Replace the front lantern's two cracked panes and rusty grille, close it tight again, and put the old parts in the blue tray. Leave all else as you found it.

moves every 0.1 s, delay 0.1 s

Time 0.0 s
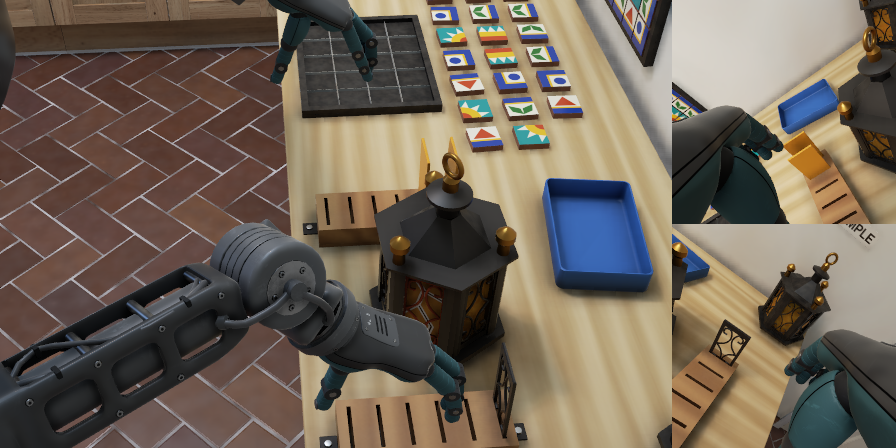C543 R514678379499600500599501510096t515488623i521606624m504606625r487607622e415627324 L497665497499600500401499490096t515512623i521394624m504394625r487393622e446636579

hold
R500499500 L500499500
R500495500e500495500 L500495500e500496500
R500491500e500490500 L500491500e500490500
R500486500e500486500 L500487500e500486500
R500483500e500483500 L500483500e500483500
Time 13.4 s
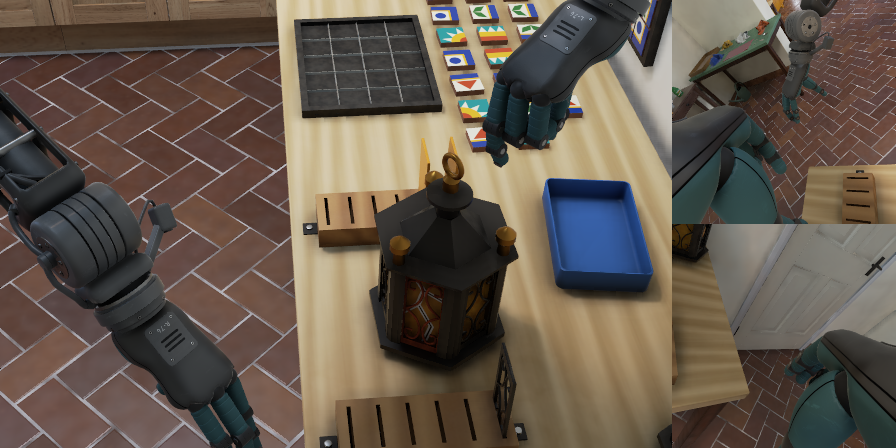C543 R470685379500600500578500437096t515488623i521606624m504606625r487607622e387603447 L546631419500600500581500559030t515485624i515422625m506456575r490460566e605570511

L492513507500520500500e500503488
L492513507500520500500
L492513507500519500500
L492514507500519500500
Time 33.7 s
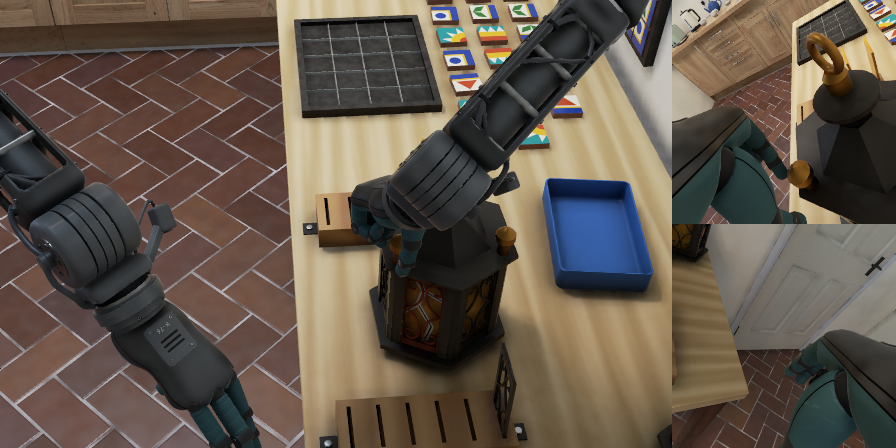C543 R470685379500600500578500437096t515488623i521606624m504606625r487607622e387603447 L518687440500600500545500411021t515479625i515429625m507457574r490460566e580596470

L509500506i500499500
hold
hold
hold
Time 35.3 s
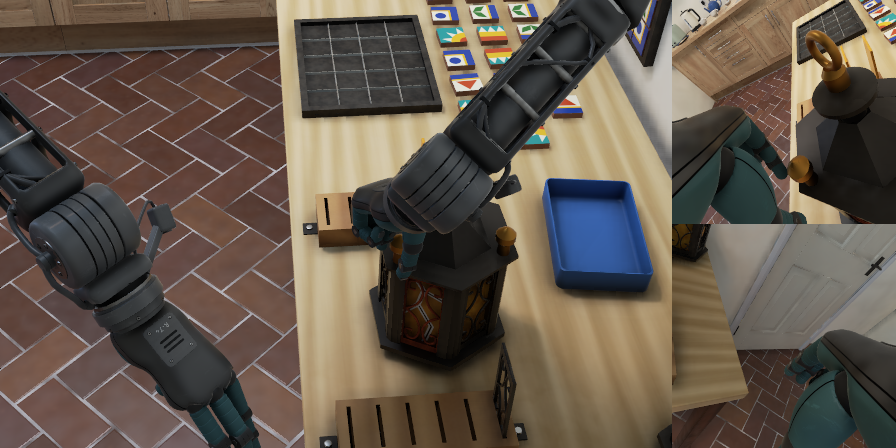C543 R470685379500600500578500437096t515488623i521606624m504606625r487607622e387603447 L518687438500600500545500411021t515479625i515428625m507457574r490460566e579596469

L523500514i500499500
L525499499
L515500488i500499500
L498500487
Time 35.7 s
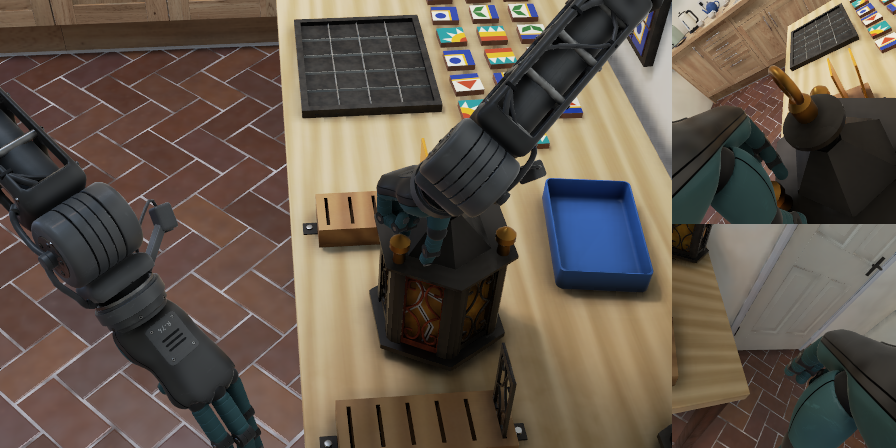C543 R470685379500600500578500437096t515488623i521606624m504606625r487607622e387603447 L526687442500600500545500411021t515479625i515428625m507457574r490460566e585593474

L485500492
L479500490
L477499485i498504500
L483499496i499509499
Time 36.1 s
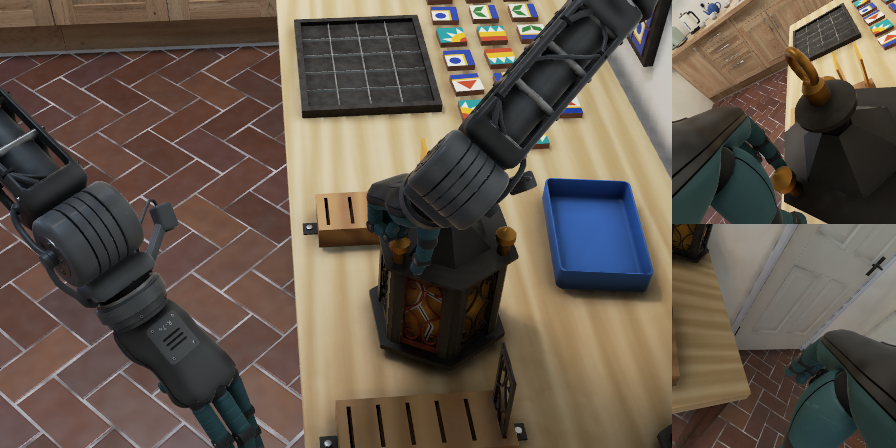C543 R469685379500600500578500437096t515488623i521606624m504606625r487607622e387603447 L520687437500600500545500411024t515479625i515423626m507457574r490460566e580595469

L493500515i500508499
L509501522i500501500
L523500514
L525499499i500498500
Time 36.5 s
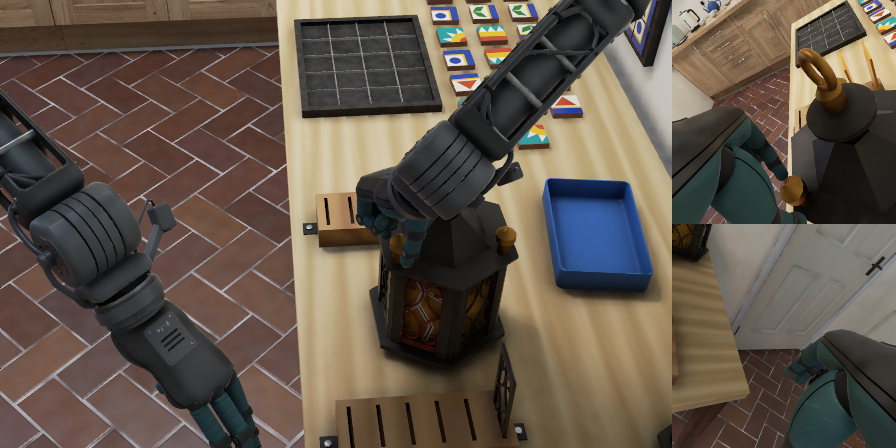C543 R469685379500600500578500437096t515488623i521606624m504606625r487607622e387603447 L521687443500600500545500411021t515479625i515429625m507457574r490460566e582595472

L515500488
L498500488e495498489
L485500493
L479500489
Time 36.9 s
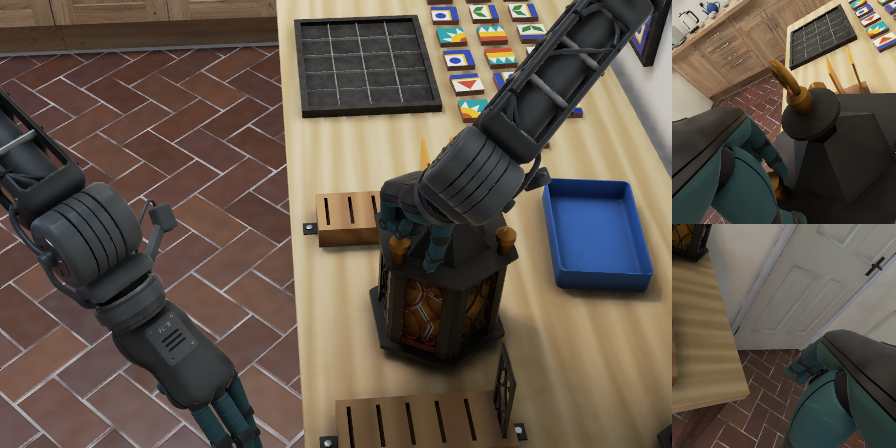C543 R470685379500600500578500437096t515488623i521606624m504606625r487607622e387603447 L526687440501600500545500411022t515479625i516426625m507457574r490460566e584594472

L477500485i498503500
L483499496i499509500
L493500515i500507500
L509501522i500502500
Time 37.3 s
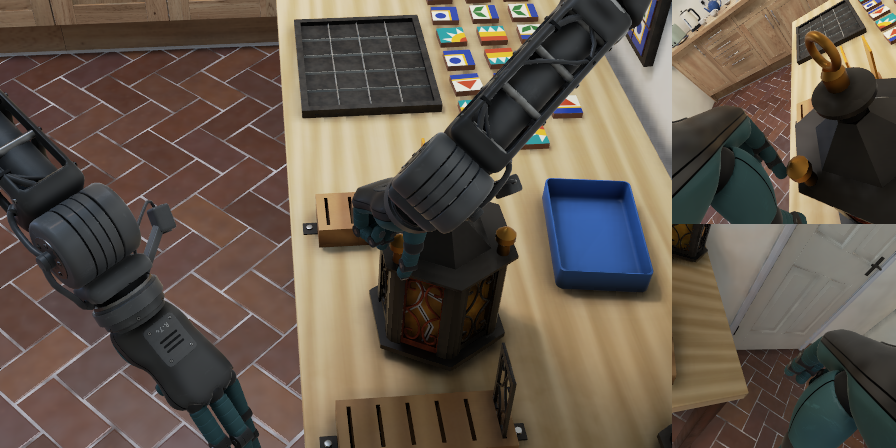C543 R470685379500600500578500437096t515488623i521606624m504606625r487607622e387603447 L518687440500600500545500411021t515479625i515429626m507457574r490460566e580595470

L523500514i500499500
L525499499
L515499488
L498500487
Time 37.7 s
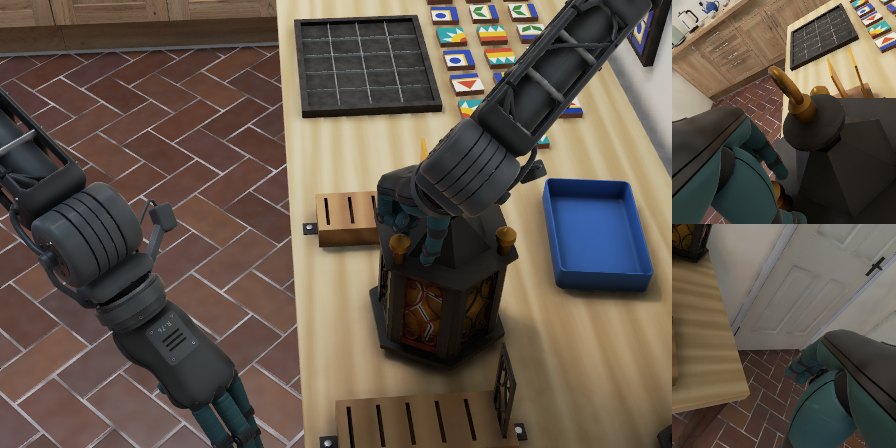C543 R470685379500600500578500437096t515488623i521606624m504606625r487607622e387603447 L526686442500600500545500411021t515479625i515428626m507457574r490460566e585594474

L486500493
L479500490
L477500485
L482500496i499508499e494502492
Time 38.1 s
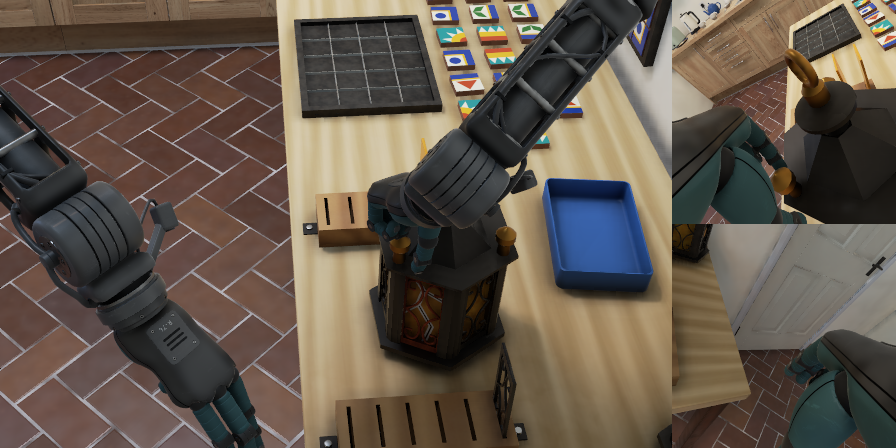C543 R470685380500600500578500437096t515488623i521606624m504606625r487607622e387603447 L521687438500600501545501411025t515479625i515421626m507457574r490460566e582595471

L493500515i500507499
L510500522i500502500
L523500514i500499500
L524500499
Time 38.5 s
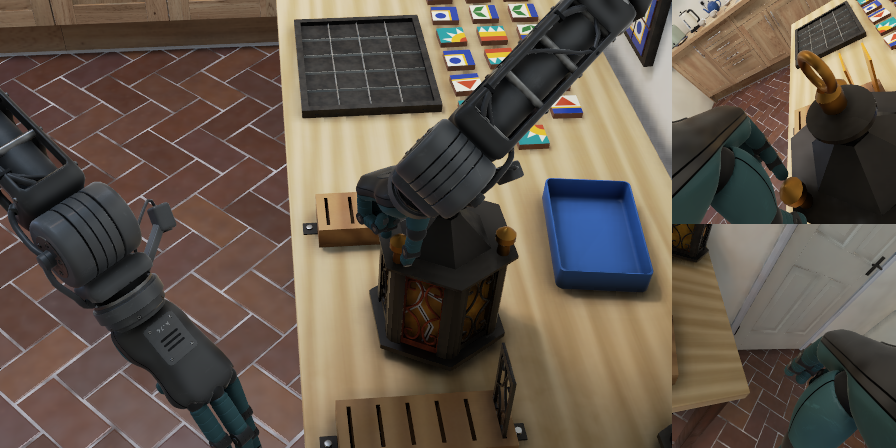C543 R469685379500600500578500437096t515488623i521606624m504606625r487607622e387603447 L521687443500600500545500411021t515479625i515429626m507457574r490460566e582595472

L514499487
L499500487
L486500493
L479500490
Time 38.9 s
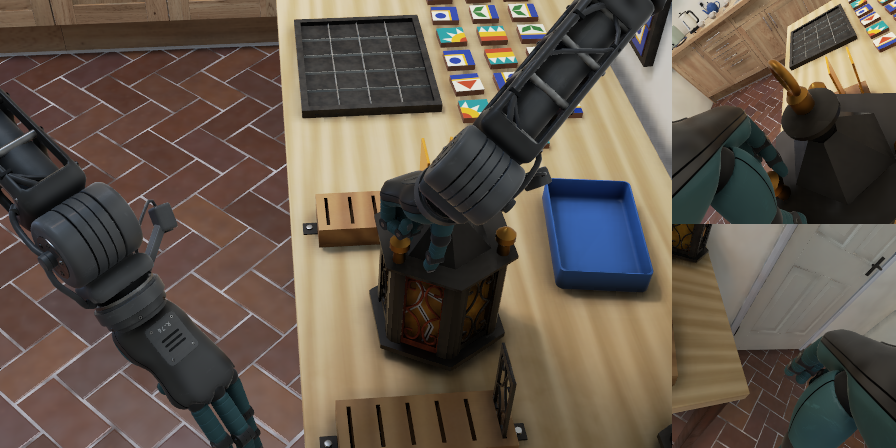C543 R470685380500600500578500437096t515488623i521606624m504606625r487607622e387603447 L525686440500600501545500411023t515479625i516425626m507457574r490460566e583594472

L478500485i498504500
L484500497i499509499
L493500515i500508499
L509500522i500501500e512495512
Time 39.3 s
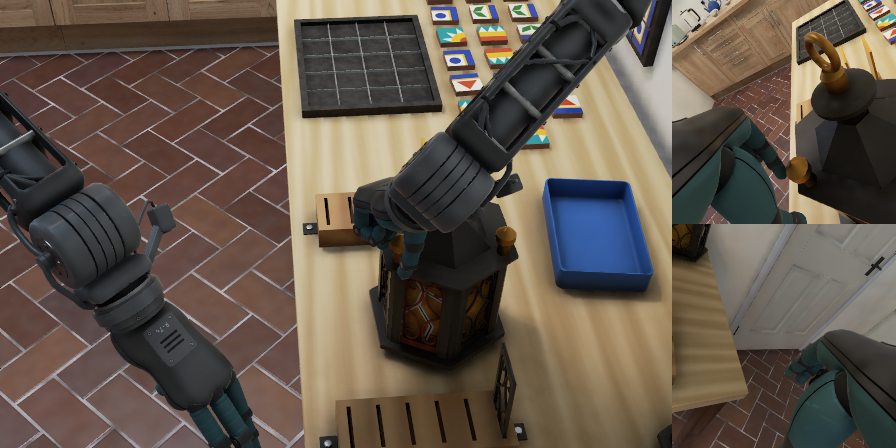C543 R470685379500600500578500437096t515488623i521606624m504606625r487607622e387603447 L518687440500600500545500411021t515479625i515429625m507457574r490460566e581596470

L523500514i500499500
L525500499
L514500489
L497499488
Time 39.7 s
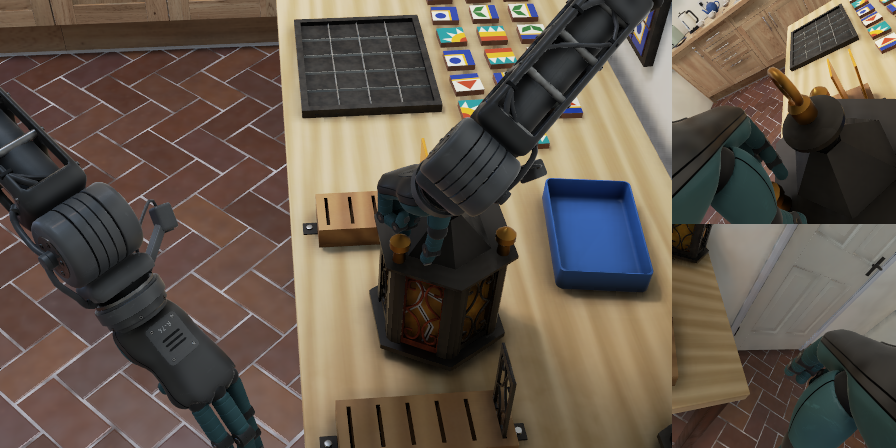C543 R470685379500600500578500437096t515488623i521606624m504606625r487607622e387603447 L526687442500600500545500411021t515479625i515428625m507457574r490460566e585593474

L485500493
L479500490
L478499486
L484499497i499507500
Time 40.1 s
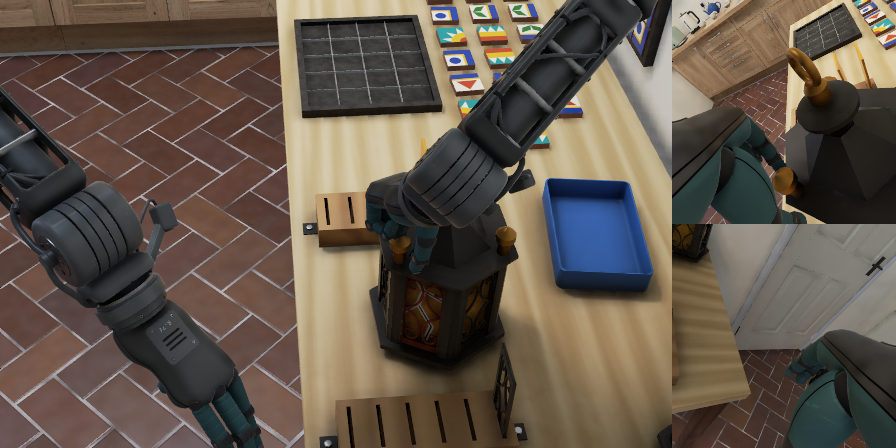C543 R469685379500600500578500437096t515488623i521606624m504606625r487607622e387603447 L520686437500600500545500411023t515479625i514424626m507457574r490460566e580595469

L492500514i500506500
L502501519i500501500
L510501512
L510500505
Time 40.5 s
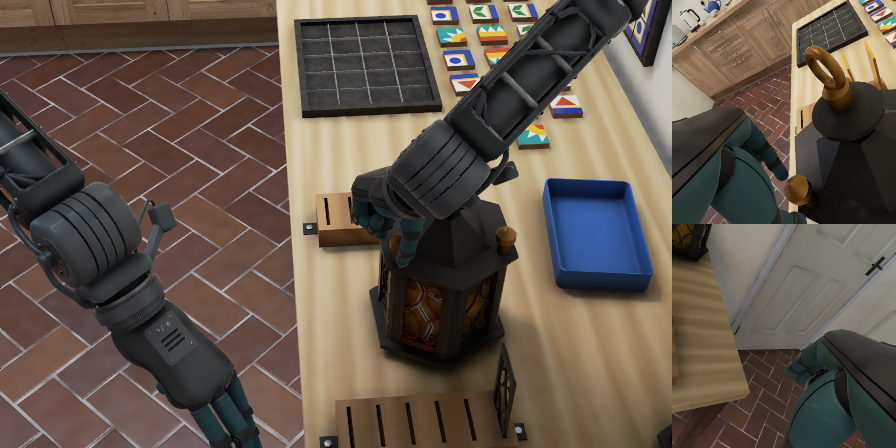C543 R470685379500600500578500437096t515488623i521606624m504606625r487607622e387603447 L520687443500600500545500411021t515479625i515428626m507457574r490460566e582595473

hold
hold
L499500500
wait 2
L507500501
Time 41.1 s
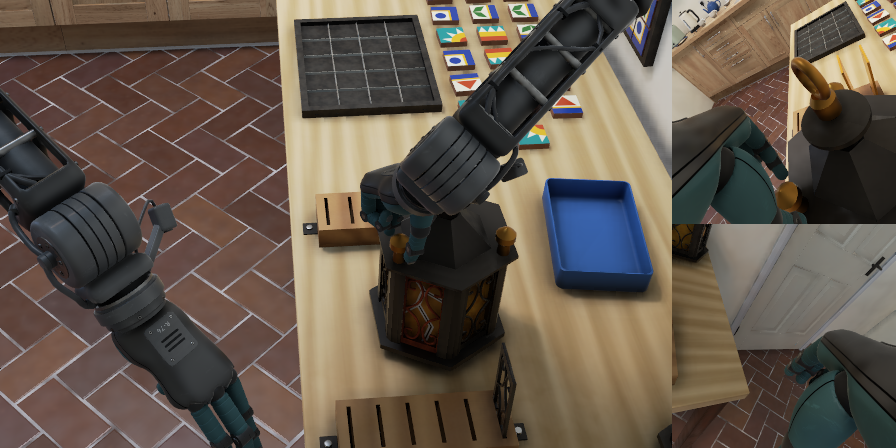C543 R470685379500600500578500437096t515488623i521606624m504606625r487607622e387603447 L521686443500600500545500411021t515479625i515428626m507457574r490460566e583595473

L514500501
L517499494
L512499487e501495493
L498500488
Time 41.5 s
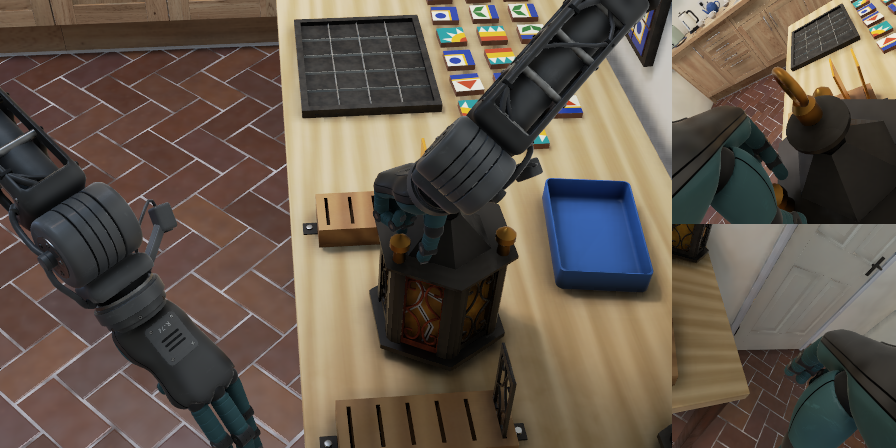C543 R470685379500600500578500437096t515488623i521606624m504606625r487607622e387603447 L525686443500600500545500411021t515479625i515428626m507457574r490460566e585594474

L486500493
L479500490
L477500485
L484500496i499507499
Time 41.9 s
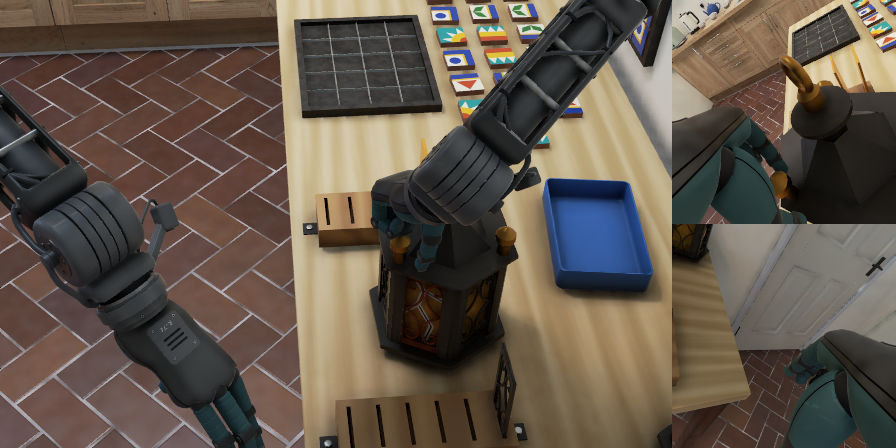C543 R470685380500600500578500437096t515488623i521606624m504606625r487607622e387603447 L523686440500600501545501411024t515479625i515422626m507457574r490460566e582594470

L494500515i500506499
L510500522i500501500
L523500514
L524500499
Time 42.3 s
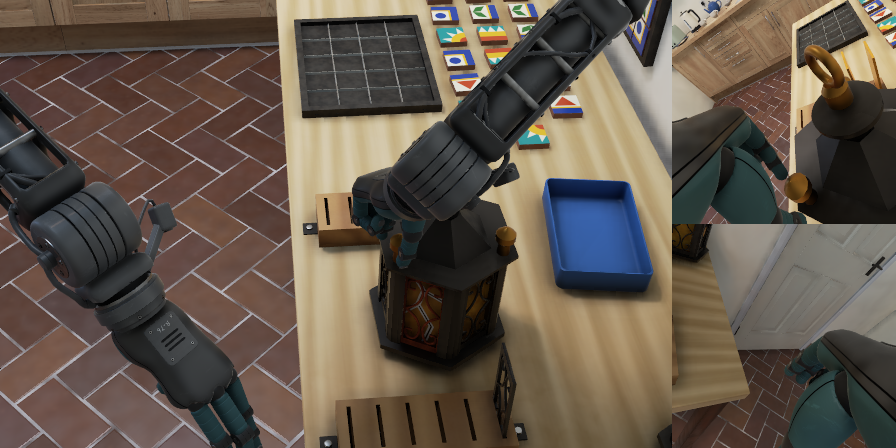C543 R469685379500600500578500437096t515488623i521606624m504606625r487607622e387603447 L520686442500600500545500411021t515479625i515429625m507457574r490460566e582595472

L514500488
L498500488
L486500493e492502488
L479500490
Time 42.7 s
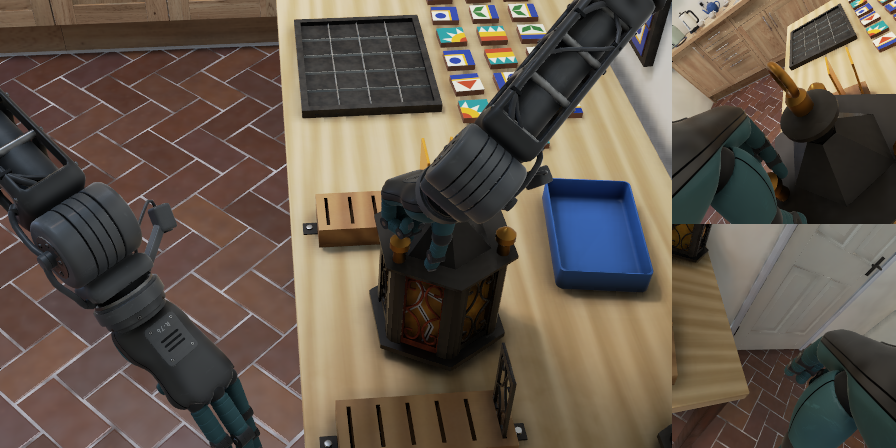C543 R470685379500600500578500437096t515488623i521606624m504606625r487607622e387603447 L526686441500600500545500411022t515479625i516427626m507457574r490460566e583594472

L478499485
L484499496i500507499
L494500514i500506499
L509501521i500501500
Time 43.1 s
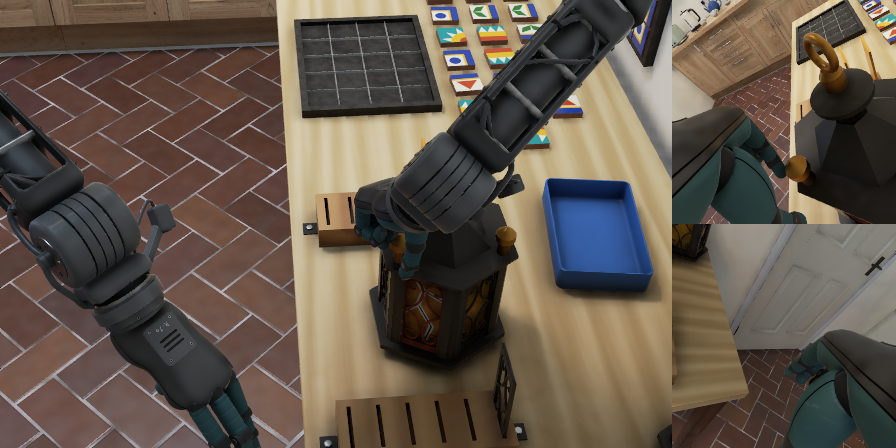C543 R469685379500600500578500437096t515488623i521606624m504606625r487607622e387603447 L519686437500600500545500411022t515479625i515427626m507457574r490460566e580595468

L523500514
L524500500
L514500489
L498500487
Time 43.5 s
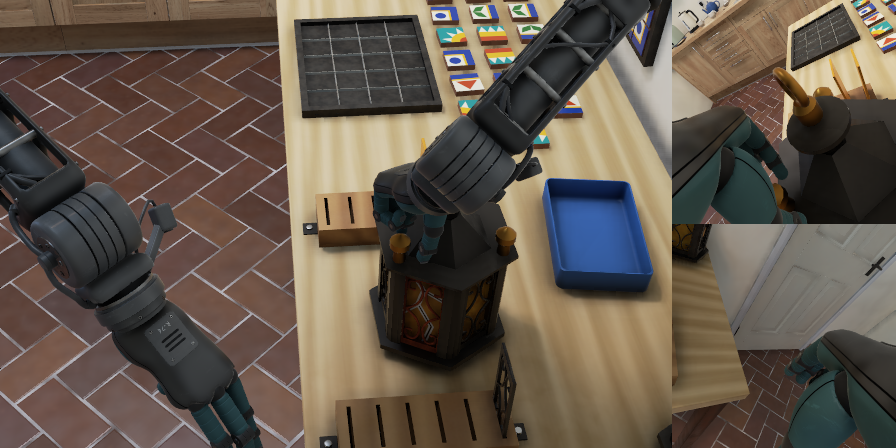C543 R470685379500600500578500437096t515488623i521606624m504606625r487607622e387603447 L525686443500600500545500411021t515479625i515428626m507457574r490460566e585593474

L486499492
L479499490
L478500486e487502485
L486500498i500506499
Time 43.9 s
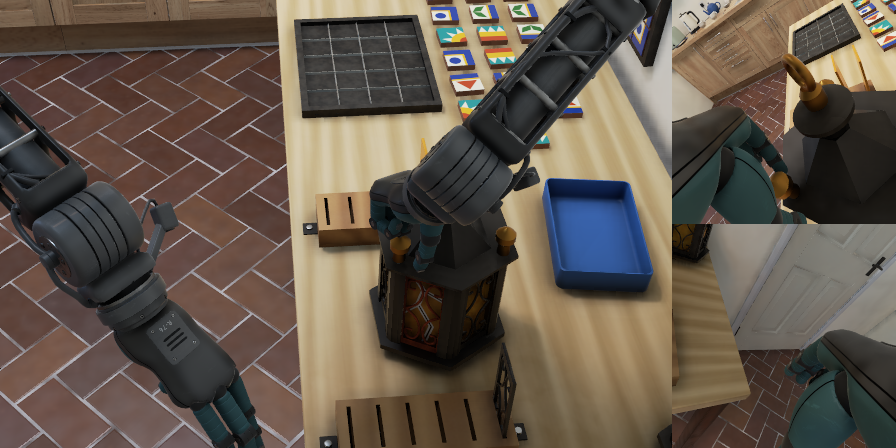C543 R470685380500600500578500437096t515488623i521606624m504606625r487607622e387603447 L522686439500600500545500411024t515479625i515423626m507457574r490460566e582595470

L493500515
L502501519i500501500
L509501512i500499500
L509500505
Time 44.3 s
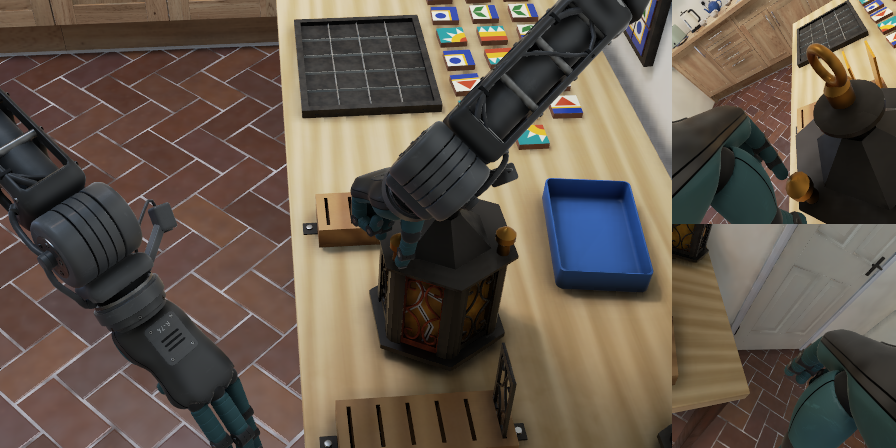C543 R470685379500600500578500437096t515488623i521606624m504606625r487607622e387603447 L519686442500600500545500411021t515479625i515428625m507457574r490460566e583594472

hold
hold
hold
hold
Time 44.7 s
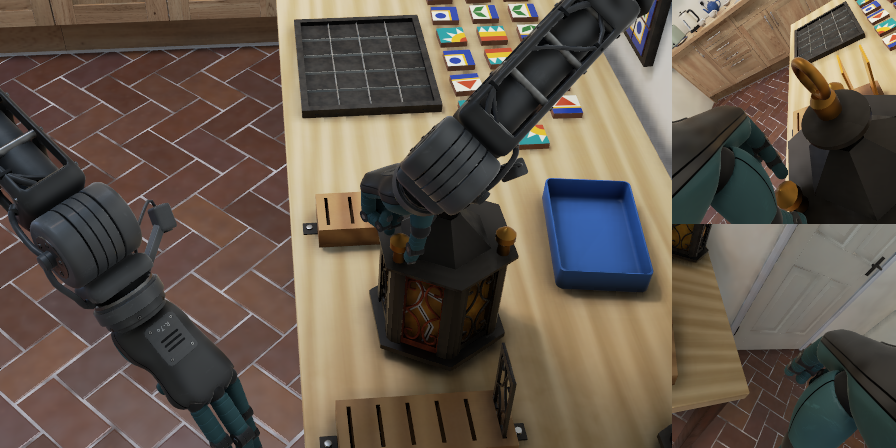C543 R470685379500600500578500437096t515488623i521606624m504606625r487607622e387603447 L521686443500600500545500411021t515479625i515428625m507457574r490460566e583594472

Lt500494500i500504500
L500500500500502500500
L500500500500512500500t500494500i500504500
L500500500500522499500t500494500i500504500
L499500500500526499500t500499499i500504500
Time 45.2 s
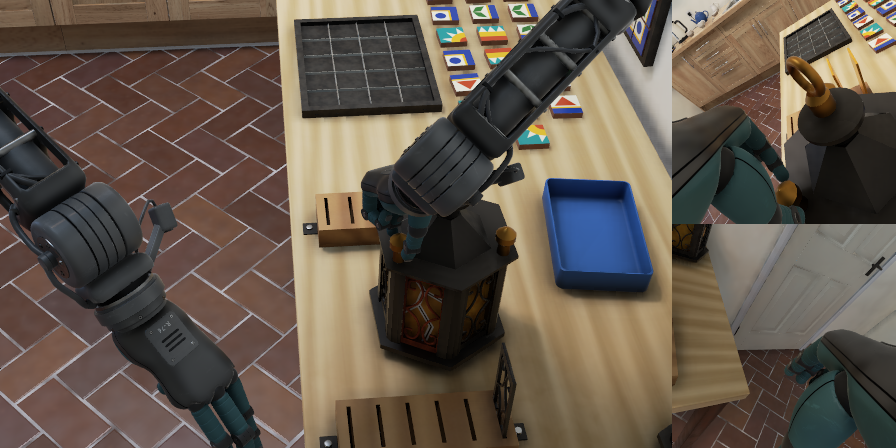C543 R470685379500600500578500437096t515488623i521606624m504606625r487607622e387603447 L521686443500600500534500406014t515473625i515431625m507457574r490460566e582594471

L500500500501525500500i500505500
L500500500501516500500i500505500
Li500501500
L500500500t501492498i501505498m499500499r500500499
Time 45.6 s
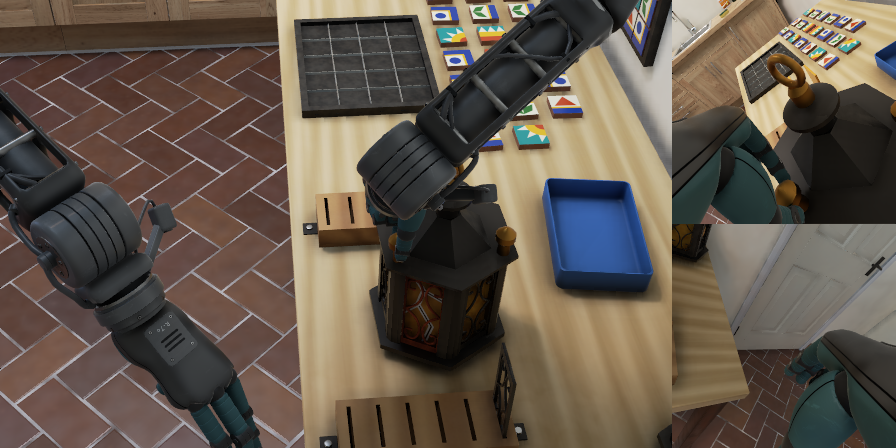C543 R470685379500600500578500437096t515488623i521606624m504606625r487607622e387603447 L521686443500600500505500400012t515473624i515436626m507457574r490460566e578593464

L500500500500499500500t501485496i502512496m500500497r500500497
L500500500500496500500t502481495i503517494
L500499500500492500500m500500497r500500497
L500498500500487500500m500500497r500500497
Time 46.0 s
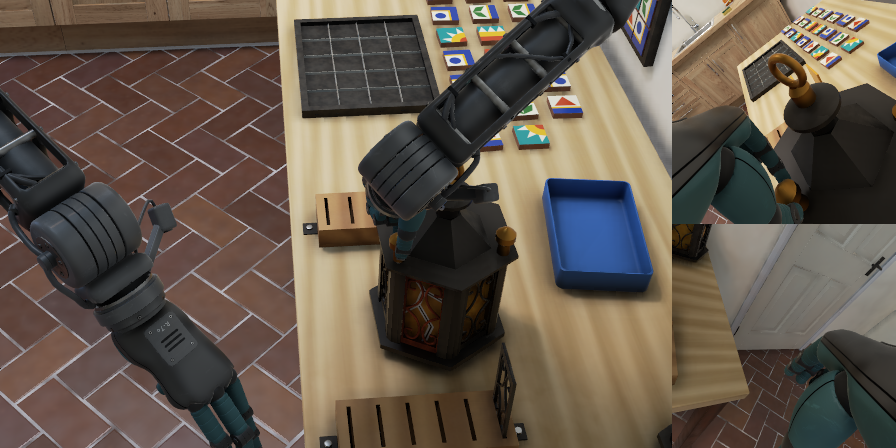C543 R470685379500600500578500437096t515488623i521606624m504606625r487607622e387603447 L521686443500600500510500400009t515471624i516436625m507457572r490460563e578594464

L500498500500483500500m500500497
L501498501500481500500m500500497r500500497e510499512
L500498500500480500500m500500497
L501499500500473500500m500500497r500499497
